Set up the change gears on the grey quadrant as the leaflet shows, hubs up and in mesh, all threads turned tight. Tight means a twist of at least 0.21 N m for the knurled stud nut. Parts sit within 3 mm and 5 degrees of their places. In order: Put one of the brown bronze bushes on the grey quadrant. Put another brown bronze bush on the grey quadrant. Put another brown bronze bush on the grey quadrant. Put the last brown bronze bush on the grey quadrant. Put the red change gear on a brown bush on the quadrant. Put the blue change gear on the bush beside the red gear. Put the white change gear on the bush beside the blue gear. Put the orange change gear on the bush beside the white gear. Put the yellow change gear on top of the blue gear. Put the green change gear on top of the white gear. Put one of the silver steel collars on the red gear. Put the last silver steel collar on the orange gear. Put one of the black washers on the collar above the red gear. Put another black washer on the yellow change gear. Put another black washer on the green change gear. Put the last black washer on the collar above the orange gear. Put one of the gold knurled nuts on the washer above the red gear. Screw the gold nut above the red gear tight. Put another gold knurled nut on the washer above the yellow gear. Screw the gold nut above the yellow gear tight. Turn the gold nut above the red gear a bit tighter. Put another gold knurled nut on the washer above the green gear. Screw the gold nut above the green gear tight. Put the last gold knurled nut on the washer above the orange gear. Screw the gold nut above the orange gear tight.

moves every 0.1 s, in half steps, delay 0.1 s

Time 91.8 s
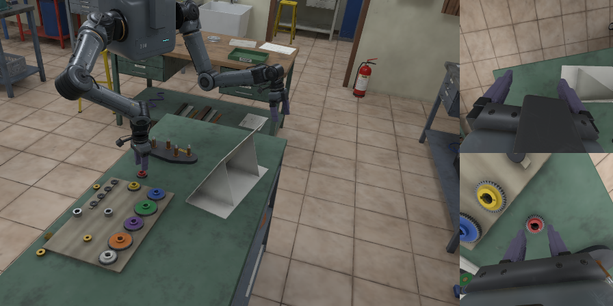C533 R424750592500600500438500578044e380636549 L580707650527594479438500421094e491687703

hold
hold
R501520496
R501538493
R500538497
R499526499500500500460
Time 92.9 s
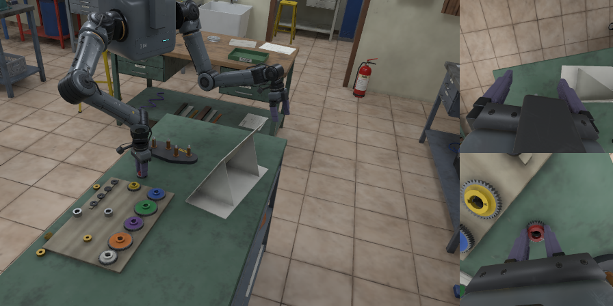C533 R424758591500600500438500578031e381640550 L580707650527594479438500421094e491687703

hold
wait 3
R500474500
R500446500e490470491
R501418499e488454487
R509400505500496500500
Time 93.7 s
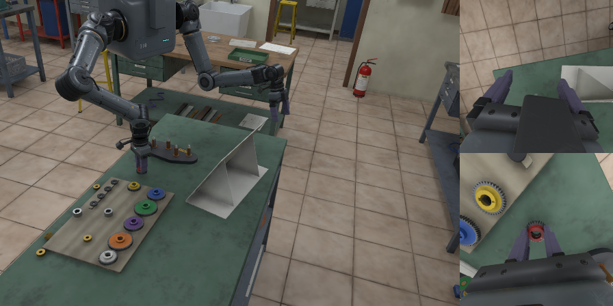C533 R424750591500600500438500578031e380637549 L580707650527594479438500422094e491687703

R537414531500476500500
R568442556499456501500
R592470574500444503500e644504516
R601490579500440500500e653506532
R601498579500438500500
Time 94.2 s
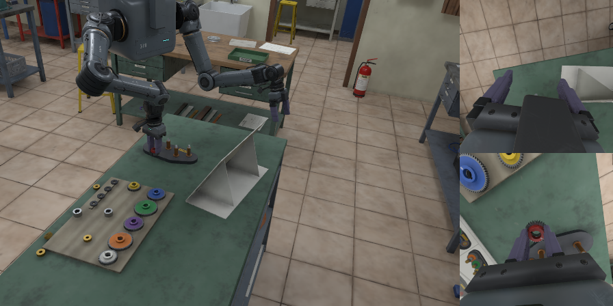C533 R440733604500600500415500552031e397631549 L581707650527594479438500421094e491687703

R598500580500436500500
R593500576501440499500
R585500568501448499500
R567500554500458500500
R551502542500468500500e556494545
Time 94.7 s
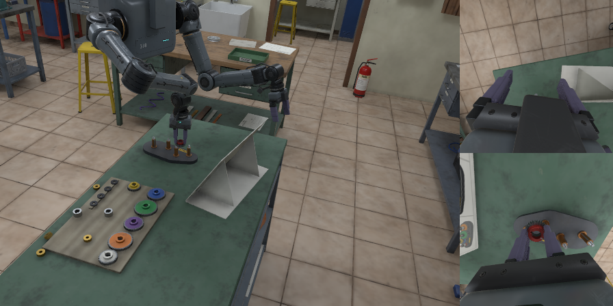C533 R465733624500600500400500499031e431633564 L580707650527594479438500421094e491687703

R538504529500476500500e539498535
R527508518501484499500e523502523
R513510512501492499500e512504513
R506510505500496500500
R501506501
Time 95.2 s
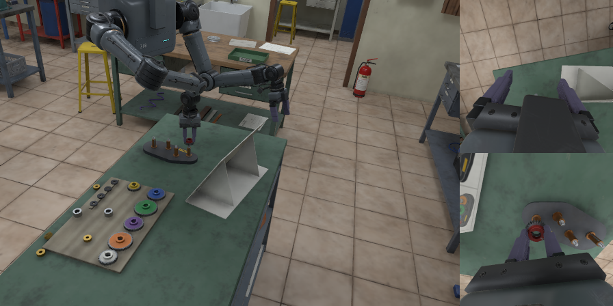C533 R473735631500600500402500482031e441633573 L580707650527594479438500421094e491687703

hold
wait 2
R500500500
R500502500
R499504499500498500500
R499508499
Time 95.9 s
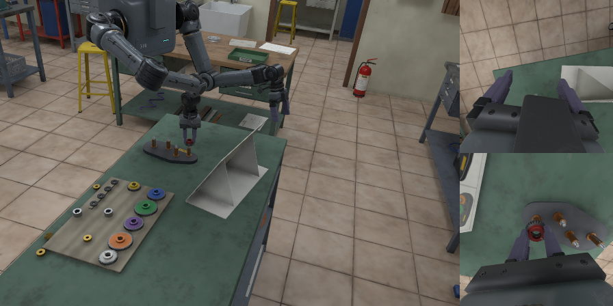C533 R473736631500600500402500482031e441634573 L580707650527594479438500421094e491687703

R500510500
R501510501
R500510500
R500510500
R500510500
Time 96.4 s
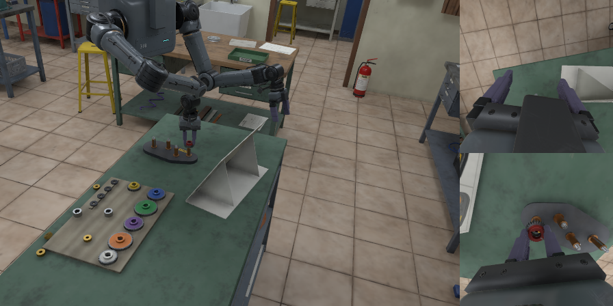C533 R472739631500600500402500481031e441636574 L580707650527594479438500421094e491687703

R500510500
R500510500
R500510500
R500510500
R500510500
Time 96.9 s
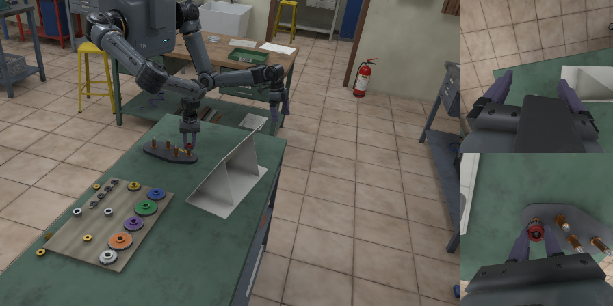C533 R472742631500600500402500481031e441638574 L580707650527594479438500421094e491687703

R500510500
R500510500
R500510500
R500510500
R500510500
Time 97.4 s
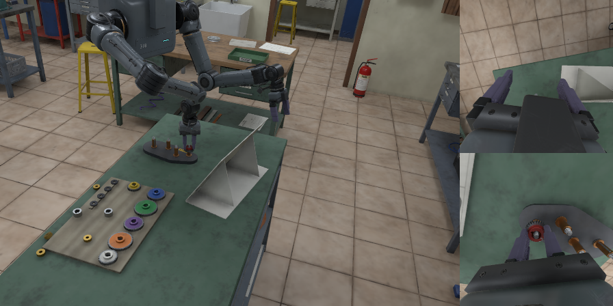C533 R472745631500600500402500481031e440640575 L580707650527594479438500421094e491687703

R500510500
R500510500
R500510500
R500510500
R500510500
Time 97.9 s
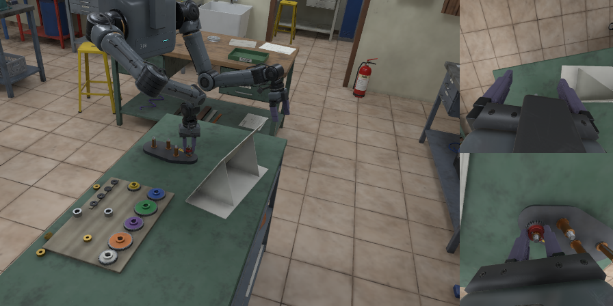C533 R472748631500600500402500481031e440641576 L580707650527594479438500421094e491687703

R500510500
R500510500
R500510500
R500508500
hold
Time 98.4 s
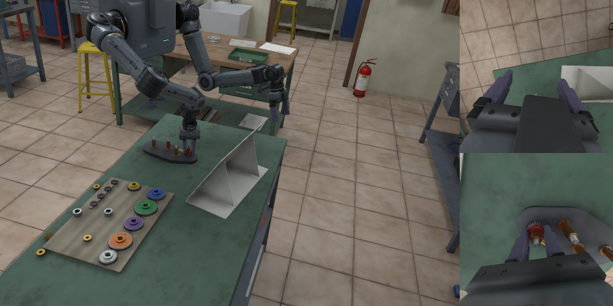C533 R472751631500600500402500481031e440643576 L580707650527594479438500421094e491687703

hold
R500500500
hold
hold
hold
R500500500500500500512
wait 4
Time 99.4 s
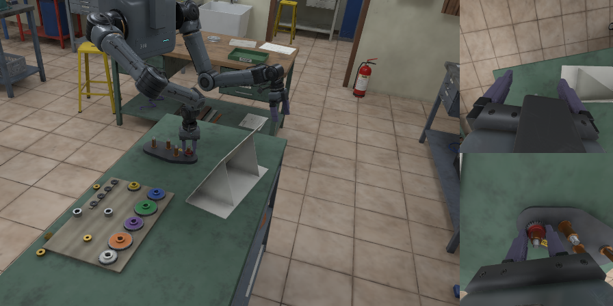C533 R472751631500600500402500481043e440643576 L580707650527594479438500421094e491687703

hold
R500490500
R500468500
R500446492
R491426471
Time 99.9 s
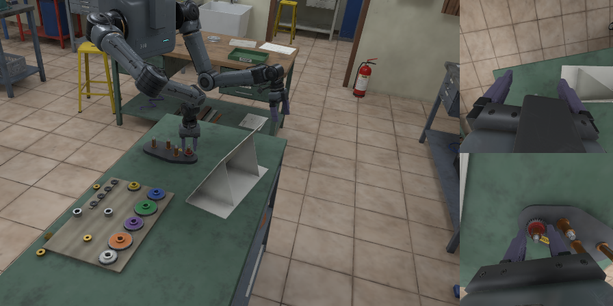C533 R472747631500600500402500481043e440642575 L580707650527594479438500421094e491687703

R478426443
R467458408
R458488385e417462428
R454500378
R454500378
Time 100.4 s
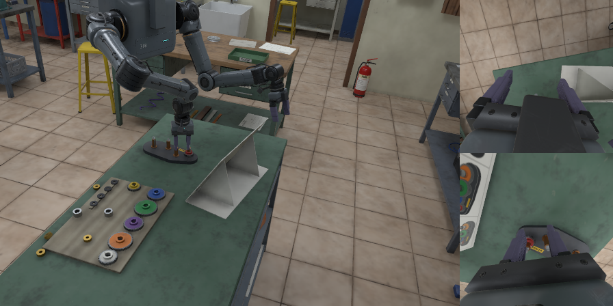C533 R464734608500600500402500481043e427630560 L580707650527594479438500422094e491687703

R454502378
R454502378
R456500378e411474471
R458500379e424474480
R458504388e434480487
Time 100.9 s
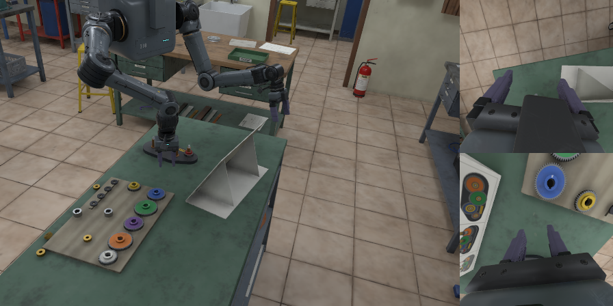C533 R452735574500600500402500481043e400623548 L580707650527594479438500422094e491687703

R465516407
R478534437
R488544465
R495540488
R498532496
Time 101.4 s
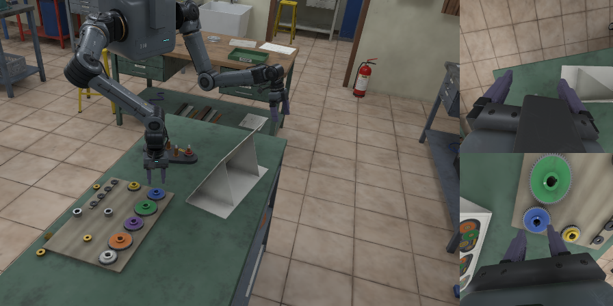C533 R445742555500600501402500481043e390623546 L580707650527594479438500421094e491687703

R500522500
R500512500
hold
hold
hold
R501522499
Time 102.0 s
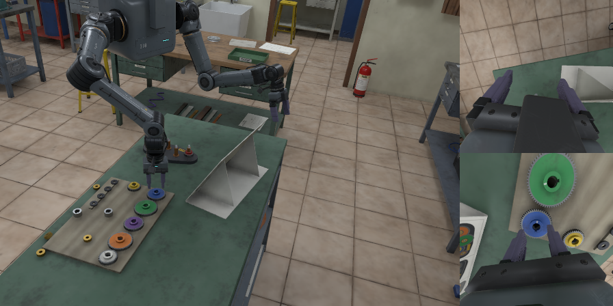C533 R445746555500600500402500481043e391626547 L580707650527594479438500421094e491687703

R501542499
R500540503
R500526500499500499460
R499514499499500499460
R500504500500500500460
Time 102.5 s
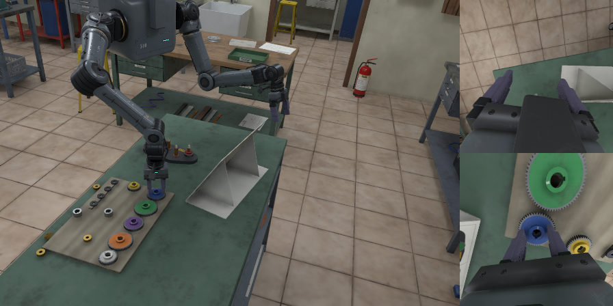C533 R445754555500600500402500481043e394631548 L580707650527594479438500421094e491687703

hold
hold
R500500500500500500468
hold
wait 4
R500476500
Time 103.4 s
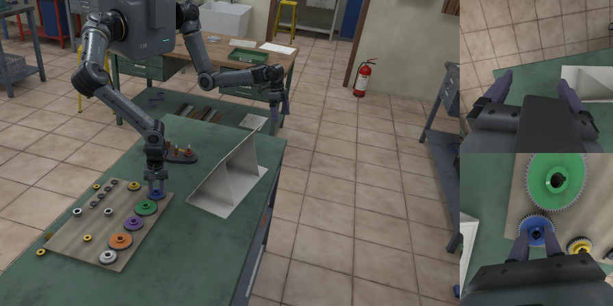C533 R445755555500600500402500481031e394631548 L580707650527594479438500421094e491687703

R500448500
R504420501e478450488
R505404512
R510422552500496500500
R515452591500492500500
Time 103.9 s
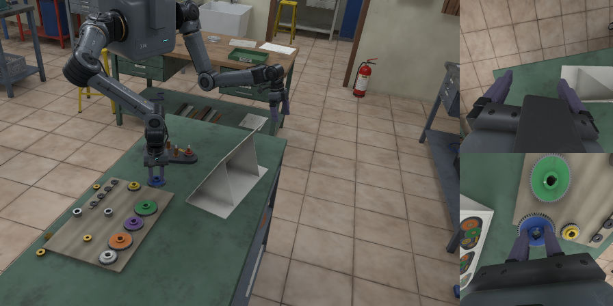C533 R446737558501600499402501481031e389622546 L580707650527594479438500422094e491687703

R519480616501490501500
R524492620501490501500e566508510
R521498621500490500500e576514517
R521498621500490500500e583518524
R520500622501490501500e587522529
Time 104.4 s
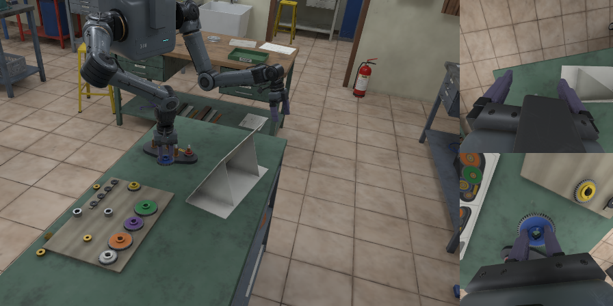C533 R451733590500600500404500472031e402623548 L580707650527594479438500421094e491687703

R521498618501492499500e589528542
R520498609501492499500e583526545
R517498598501492501500e581522551
R513498579500494500500
R510502557500496500500
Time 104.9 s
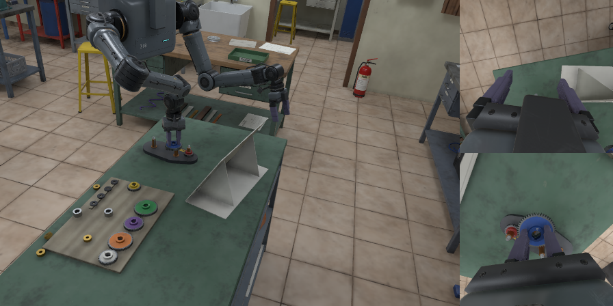C533 R456733620500600500407500464031e426630560 L580707650527594479438500421094e491687703

R507506541500496500500
R506508529
R502508515
R500508506
hold
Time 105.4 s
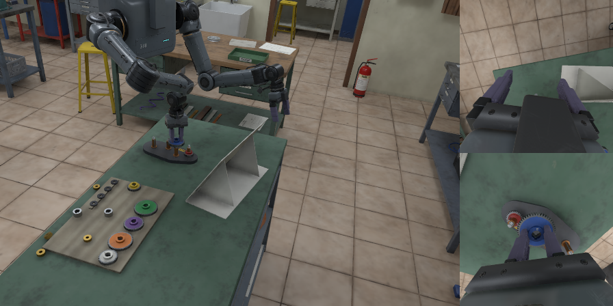C533 R458735629500600500407500462031e434634567 L580707650527594479438500421094e491687703

R500500500
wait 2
R500500500
R501502501500502500500
R500504503
R500506500
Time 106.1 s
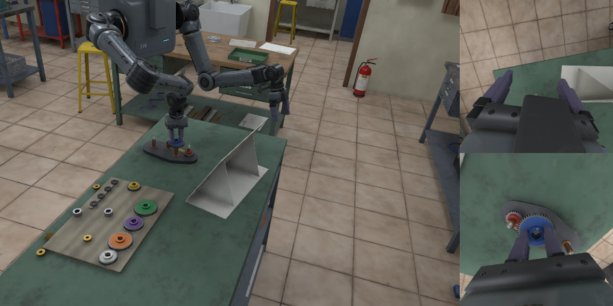C533 R458737629500600500407500463031e434635567 L580707650527594479438500421094e491687703

R499508499
R500510500
R500510500
R500508500
R500508500
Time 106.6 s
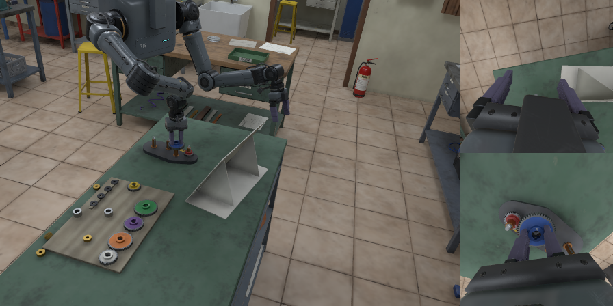C533 R457740629500600500407500463031e434637568 L580707650527594479438500421094e491687703

R500508500
R500508500
R501508499
R500510500
R500510500
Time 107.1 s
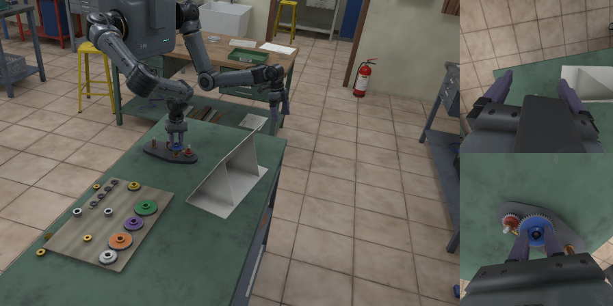C533 R457742629500600500407500463031e433639568 L580707650527594479438500421094e491687703

R500508500
R500508500
R500510500
R500510500
R500508500
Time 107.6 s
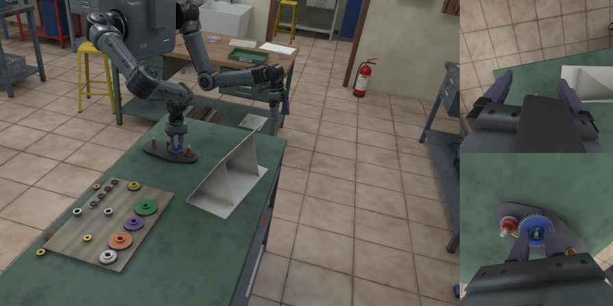C533 R457746629500600500407500463031e433641569 L580707650527594479438500421094e491687703

R500508500
R500508500
R500508500
R500508500
R500510500
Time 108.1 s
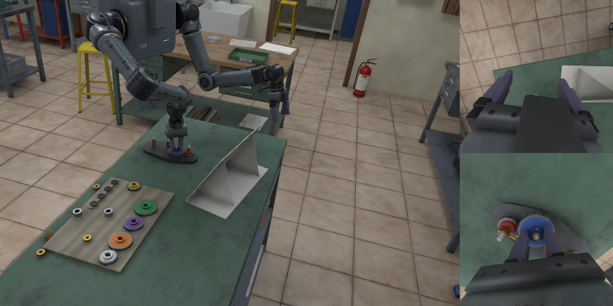C533 R457749629500600500407500463031e433642569 L580707650527594479438500421094e491687703

R500510500
R500508500
R500508500e504500504
hold
hold
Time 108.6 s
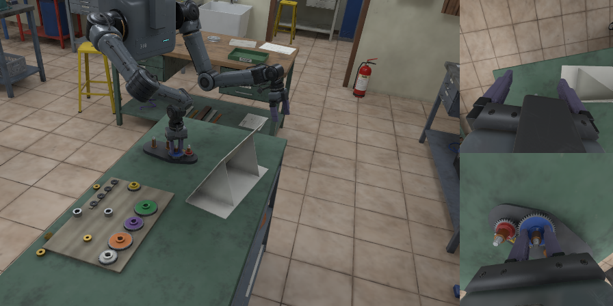C533 R457752629500600500407500463031e433644570 L580707650527594479438500421094e491687703

R500498500
hold
hold
hold
R500500500500500500511
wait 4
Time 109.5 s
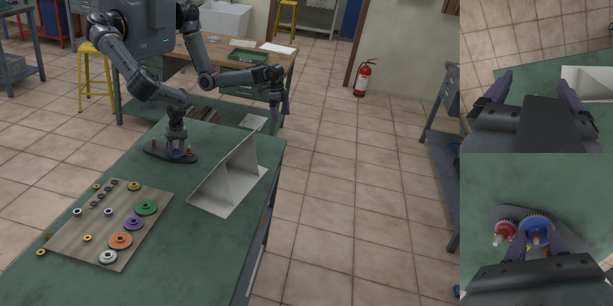C533 R457752629500600500407500463042e433644570 L580707650527594479438500421094e491687703

R500484500
R500460500
R491436489500502500500
R477420474500506500500
R453436450500510500500
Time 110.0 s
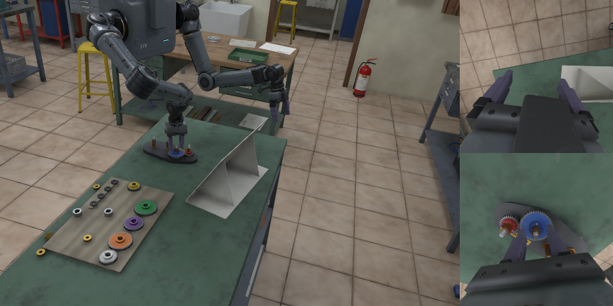C533 R457743628501600500407501464042e432639567 L581707651527594479438500421094e491687703

R428472425500516500500e413464435
R411494410499518501500
R408500407500520503500
R411500410501520501500
R411500410500518500500
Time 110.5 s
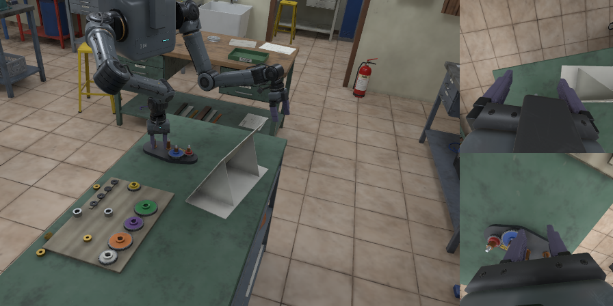C533 R438735608500600500402500478042e407629551 L580707650527594479438500422094e491687703

R411500410500518500500e331482485
R413500409500520500500
R411502407500520500500
R411502407500520500500e348480538
R410500409500520500500
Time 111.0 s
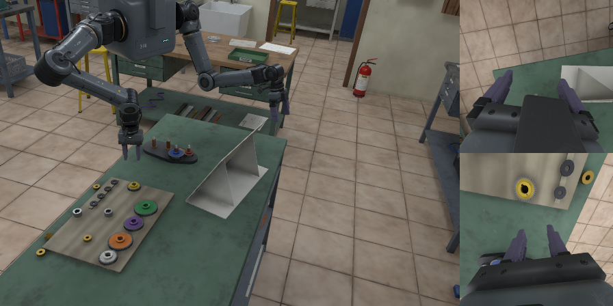C533 R413735583500600500400500496042e361623548 L580707650527594479438500422094e491687703

R411500410499520501500
R413500409499518501500
R411500410500518500500
R411500410499520499500
R413500409499520499500
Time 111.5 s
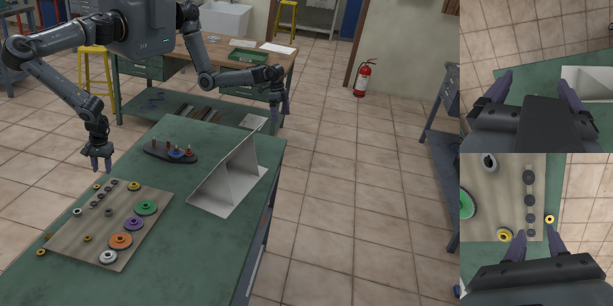C533 R388735557500600500401500515042e332617562 L580707650527594479438500422094e491687703

R413500409500520500500
R413500409500520500500e479496521
R413500409499520501500e489502512
R411500410499518501500e497502503
R414500410500518500500e508502494
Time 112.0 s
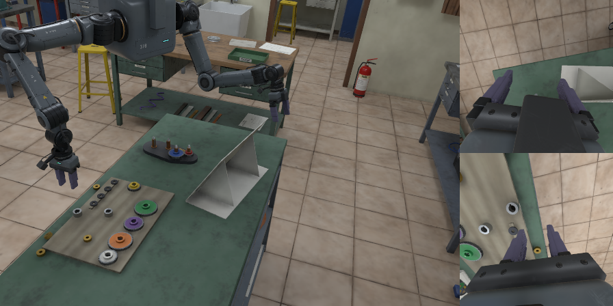C533 R364735532500600500406500533042e323615569 L580707650527594479438500422094e491687703

R413500409500520500500e518504486
R417498413499518501500e526508477
R423498421499516501500
R438500434499514501500
R449500449499512501500
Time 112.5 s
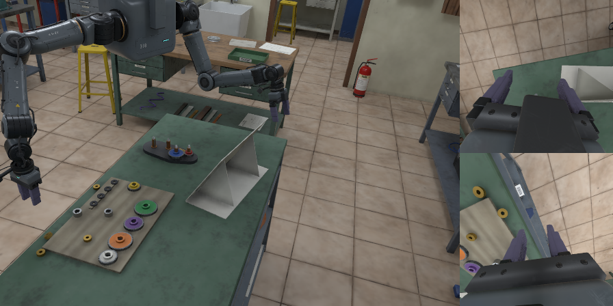C533 R341735508500600500413500549042e329617564 L580707650527594479438500421094e491687703

R464500462500508500500
R474500472500506500500
R482500481499504501500
R487502488499502501500
hold
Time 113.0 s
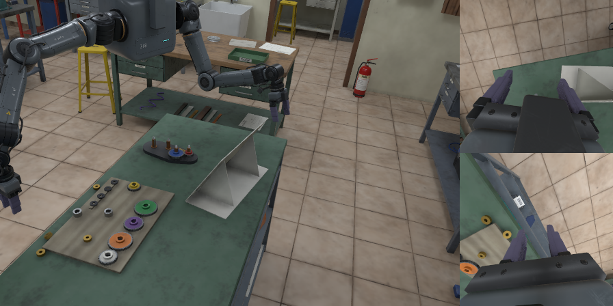C533 R331735498500600500417500555042e336620559 L580707650527594479438500421094e491687703

R499500499
hold
hold
hold
B505501503
B516504510
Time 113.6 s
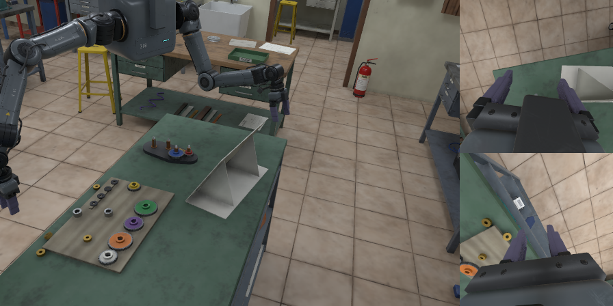C533 R330735497500600500417500556042e337620559 L580707650527594479438500421094e491687703

R505500497 B529508518
B541512526
B550516532
B555518534
B556518535
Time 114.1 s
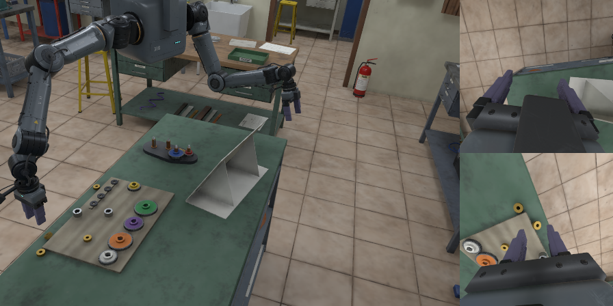C533 R362735484500600500413500549042e364620547 L599707657528594481444500417094e506687702

B553516533
B546513529
B536510523
B523506515
B510503506
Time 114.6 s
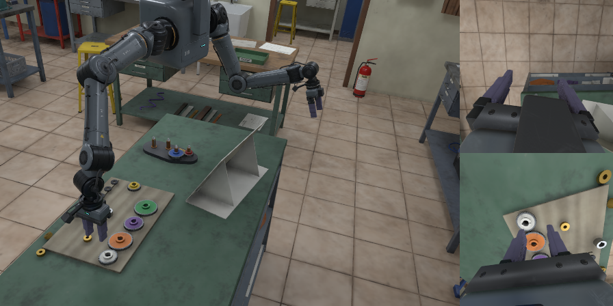C533 R413735470500600500408500538042e407620532 L629707669531594484454500411094e531687703

hold
hold
hold
hold
hold
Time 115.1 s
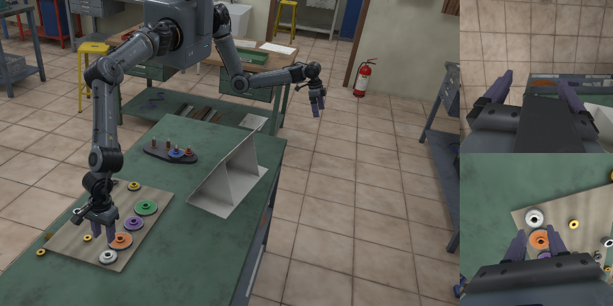C533 R417735469500600500407500538042e411620531 L631707671531594485455500410094e533687704

hold
R503518498
R505538494
R506558495
R502568499
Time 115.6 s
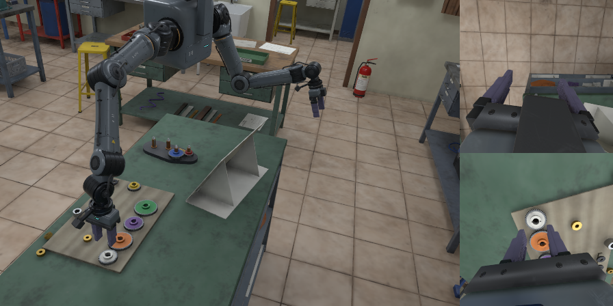C533 R418739469500600500407500537042e415622530 L631707671531594485455500410094e533687704

R501562502
R498548501
R499532498
R500522500500500500460
R500510500500500500460
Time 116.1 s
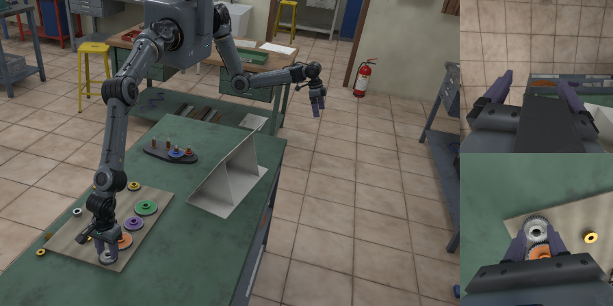C533 R418754469500600500407500538042e423634530 L631707671531594485455500410094e533687704

R500502500500500500460
R499498498500500500463
hold
hold
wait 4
R498498497
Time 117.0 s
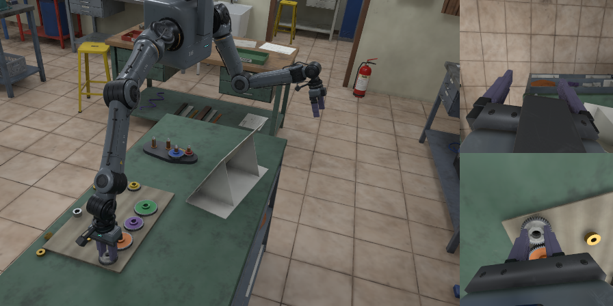C533 R418755469500600501407500537031e424636531 L631707671531594485455500410094e533687704

hold
hold
hold
R502472499
R502442499
R500414500498496501500
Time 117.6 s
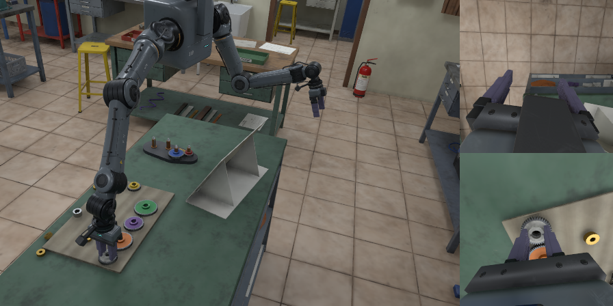C533 R418753469500600501407500537031e423634530 L631707671531594485455500410094e533687704

R507402517500488500500
R530426555502464499500
R552460588502438499500
R563484603503426500500
R564494604503422500500
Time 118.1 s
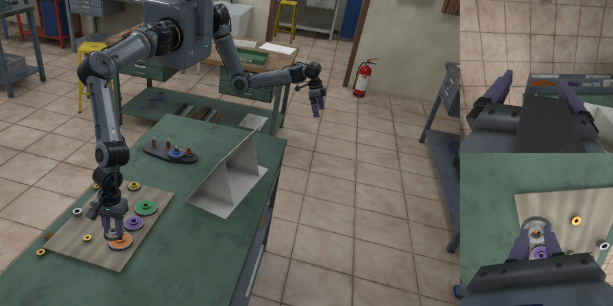C533 R424733479500600499401500512031e403617534 L631707671531594485455500411094e533687704

R564498604502422499500
R564500604502424499500
R563500605502424499500
R563498605500424500500
R558498606500426500500
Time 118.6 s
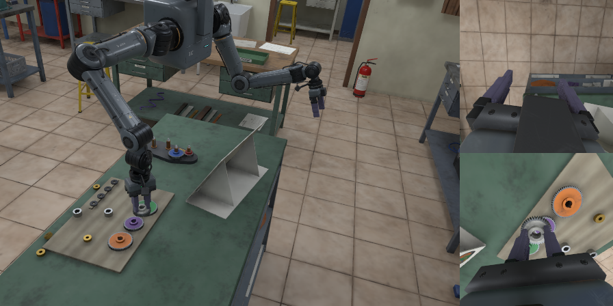C533 R442733508500600500419500441031e396613538 L631707671531594485455500410094e533687704

R557500607502424499500
R554500607502424499500
R552498608500424500500
R549498610501424502500
R547500612503424500500
